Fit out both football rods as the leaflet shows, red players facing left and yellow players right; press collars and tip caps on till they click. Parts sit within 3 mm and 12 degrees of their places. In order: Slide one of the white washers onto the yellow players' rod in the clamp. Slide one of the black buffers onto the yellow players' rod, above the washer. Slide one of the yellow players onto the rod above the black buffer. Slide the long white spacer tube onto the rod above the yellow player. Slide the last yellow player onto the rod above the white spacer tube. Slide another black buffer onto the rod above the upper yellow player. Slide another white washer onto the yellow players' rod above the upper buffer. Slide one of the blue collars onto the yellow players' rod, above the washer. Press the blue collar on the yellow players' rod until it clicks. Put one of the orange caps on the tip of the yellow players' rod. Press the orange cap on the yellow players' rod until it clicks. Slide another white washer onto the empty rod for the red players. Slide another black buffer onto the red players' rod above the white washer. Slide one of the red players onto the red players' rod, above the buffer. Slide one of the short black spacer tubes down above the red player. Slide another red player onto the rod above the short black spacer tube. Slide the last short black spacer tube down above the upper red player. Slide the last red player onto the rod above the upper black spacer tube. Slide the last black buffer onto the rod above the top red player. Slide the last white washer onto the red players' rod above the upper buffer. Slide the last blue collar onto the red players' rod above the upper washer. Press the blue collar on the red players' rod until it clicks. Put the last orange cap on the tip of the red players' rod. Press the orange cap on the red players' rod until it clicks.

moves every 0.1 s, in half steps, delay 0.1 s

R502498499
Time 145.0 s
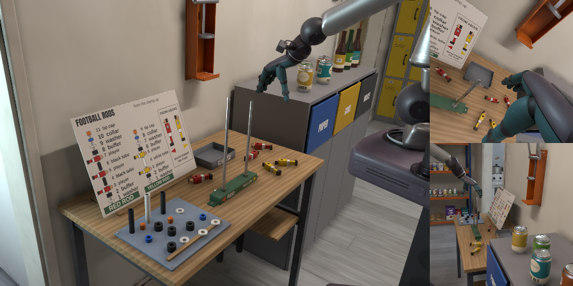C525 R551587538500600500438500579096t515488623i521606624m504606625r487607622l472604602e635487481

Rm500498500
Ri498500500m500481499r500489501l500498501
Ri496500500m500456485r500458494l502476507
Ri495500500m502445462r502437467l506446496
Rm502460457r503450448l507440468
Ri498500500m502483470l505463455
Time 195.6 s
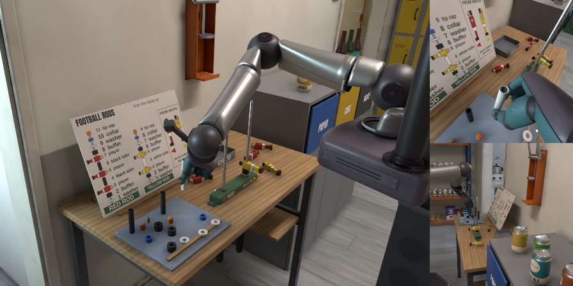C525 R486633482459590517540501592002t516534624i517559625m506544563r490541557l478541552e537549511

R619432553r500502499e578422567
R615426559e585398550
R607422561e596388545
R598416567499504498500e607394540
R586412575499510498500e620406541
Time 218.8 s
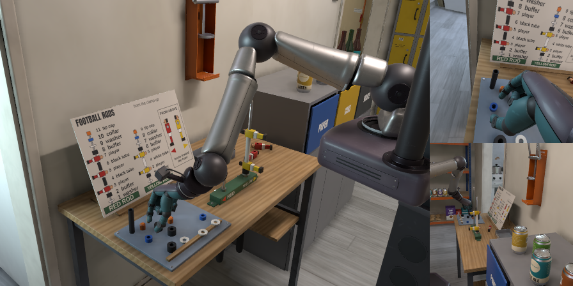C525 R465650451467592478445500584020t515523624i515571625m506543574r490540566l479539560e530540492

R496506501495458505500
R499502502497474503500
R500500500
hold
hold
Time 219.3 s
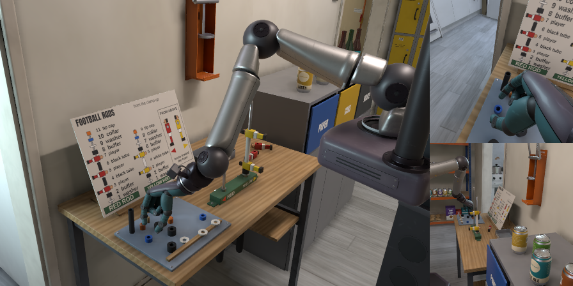C525 R463652451472590467423500564020t515523624i515571625m506543574r490540566l479539560e533539499

hold
R506498498499510502500
R511500495499520502500
R519500488499538502500
R525502485500552500500
R530502481500562500500
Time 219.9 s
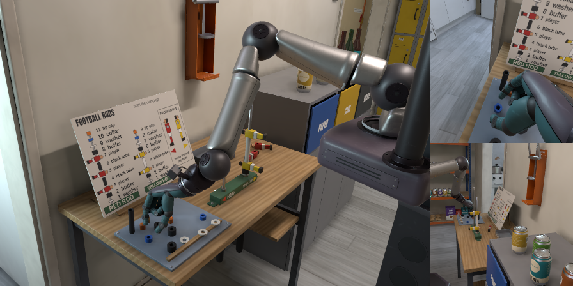C525 R464652450469590469429500571020t515523624i515571625m506543574r490540566l479539560e532540498

R534502480500568500500
R536500479501570502500
R534498480501572502500e477542440
R533498478500572500500e479546442
R533496478500574500500e482548443
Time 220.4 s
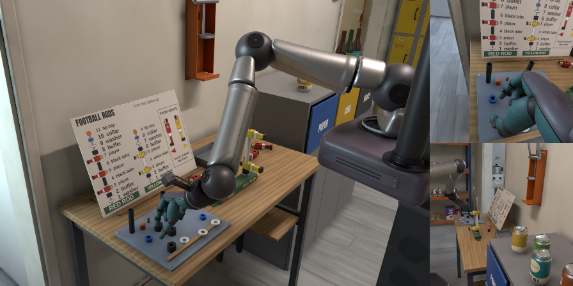C525 R470652447457589486469500595020t515523624i515571625m506543574r490540566l479539560e527546487

R533496478500574500500
R533496478502574499500
R531498479501572498500
R529498479499572498500
R527498480499570498500
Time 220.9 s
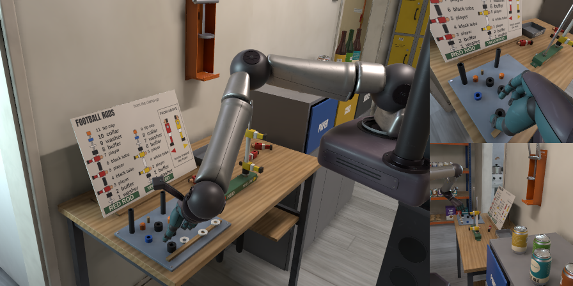C525 R476652443456589509521500598020t515523624i515571625m506543574r490540566l479539560e523555476

R526498482499566498500
R523498485499554498500
R518498489499540498500
R510498493500524500500
hold
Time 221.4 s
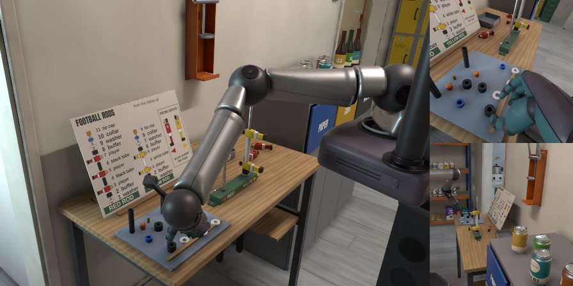C525 R481652440465590526560500580020t515523624i515571625m506543574r490540566l479539560e523562468

hold
hold
hold
R499510504
R494522508
R487540514
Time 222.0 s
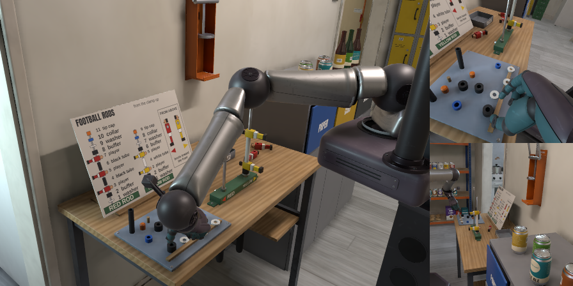C525 R481652440466590528564500577020t515523624i515571625m506543574r490540566l479539560e523563467

R484550515
R484550515
R487542512
R492524509
hold
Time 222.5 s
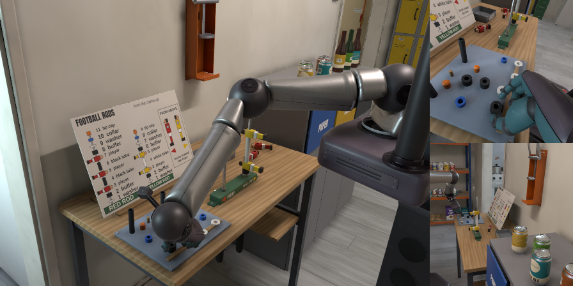C525 R478661443466590528564500577020t515523624i515571625m506543574r490540566l479539560e523570465

hold
hold
hold
Rt500504500i500495500
hold
Rt500504500i500495500
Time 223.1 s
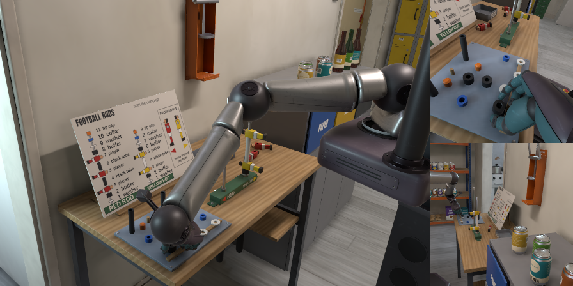C525 R477663444466590528564500577017t515524624i515569625m506543574r490540566l479539560e523571465

Rt500503500i500495500
Rt500503500i500495500
Rt499503500i500495500
Rt499500500i500498500
Rt500505499i501494498m500500499l500501499
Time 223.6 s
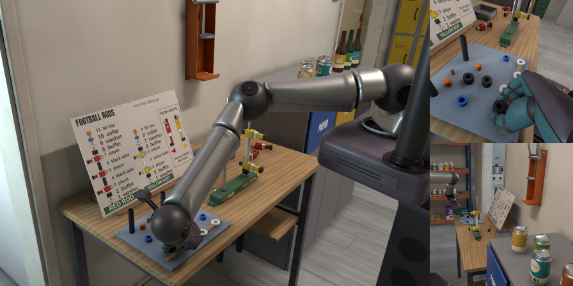C525 R477663444466590528564500577011t515528624i515563626m506543574r490540566l479539560e523571465

Rt501511497i502489496m500500497r500500497l500500497
Rt502514496i502486495l501500497
R502496501t502514496i502488496m500500497r500500497l501500497
R505482505t502514496i502487496m500500497r500500497l501501497
R512462511t501514496m500500497
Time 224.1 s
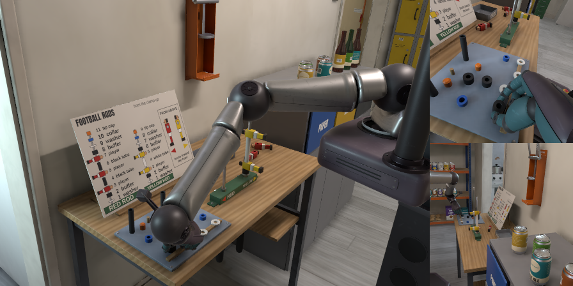C525 R477662444466590528564500577009t516529624i516561625m506544571r490540562l479539556e523570465

R526438532m500500497r500500497l500500498
R540422553m500500497r500501497l500500498
R555414576
R565416588m500500497r500501498l500501498e520402598
R571420596e527400594
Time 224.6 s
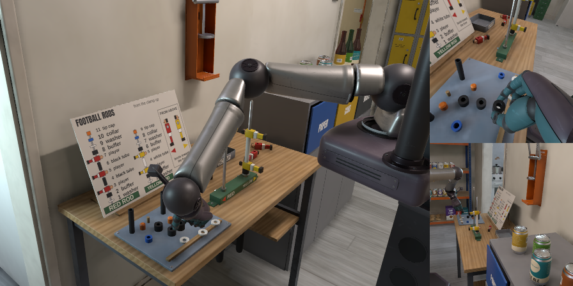C525 R484649453466590528564501577009t515529624i516562625m506544566r490541558l479540553e523560477

R574422599
R574422599m500501498r499501499l500501499
R572422600
R572420598
R569416597r500501499
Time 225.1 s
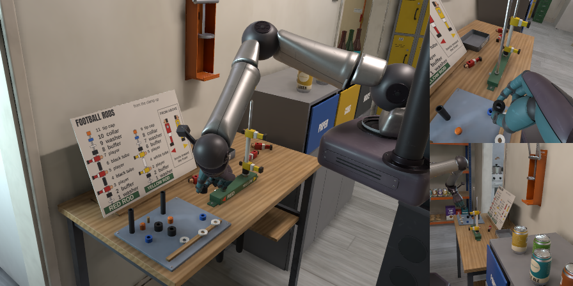C525 R498633473466590528564501577009t515529624i516562625m506545563r490542557l478541551e532540497

R569414595e584416582
R566412593
R568410593
R566410593
R566410593
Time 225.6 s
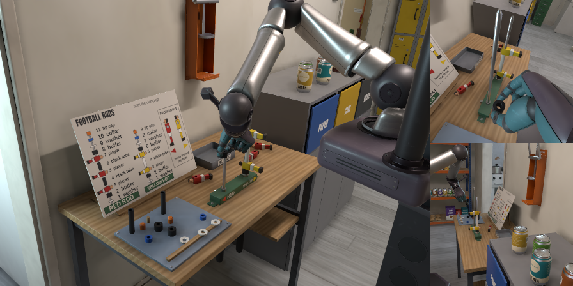C525 R512615492466590528564501577009t515529624i516562625m506545563r490543556l478541551e550521514

R566412593e631416544
R569414595e641420534
R571414596e650422522
R569416597e655426505
R569418597e658432492
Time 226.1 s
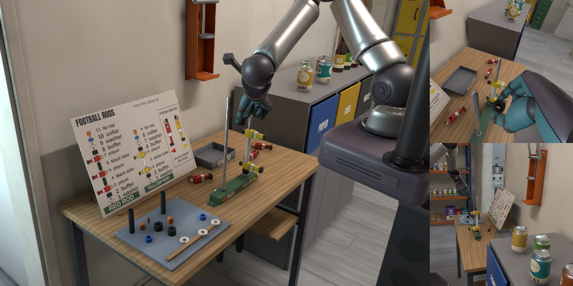C525 R526597512466590528564501577009t515529624i516562625m506545563r490543556l478541551e578503522

R564424594e651442482
R558432592e635456478
R540450576
R523470560t502514497
R510486535
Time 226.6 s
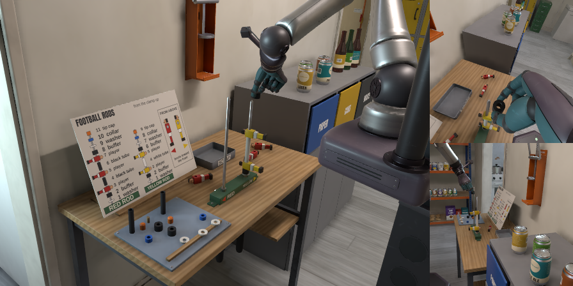C525 R537583530466590528564500577009t515529624i516562625m506545563r490543556l478541551e607492519

hold
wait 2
R502498499
hold
R499500502
R493504506
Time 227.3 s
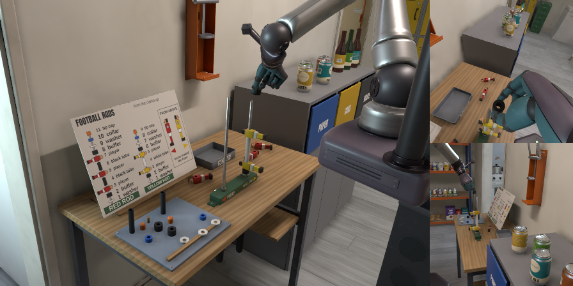C525 R538582533466590528564500577009t516529624i516562625m506545563r490543556l478541551e611492518

R487508512
R483512513
R485516513
R491520507
R497522503
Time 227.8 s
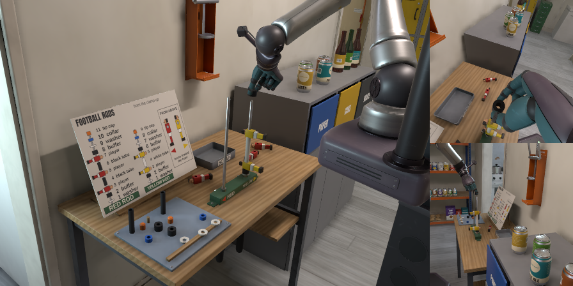C525 R535585536466590528564500577009t516529624i516562625m506545563r490543556l478541551e608494521

R500524500
R502528499
R502530499
R502534499
R502542499
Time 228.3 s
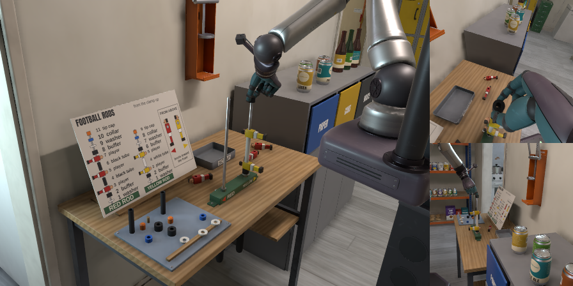C525 R535591536466590528564500577009t516530624i516562625m506545563r490543556l478541551e605496523

R501558498e469536530
R502576499e459550539
R501586498e451558541
R501586498e452558537
R501572498e458550529
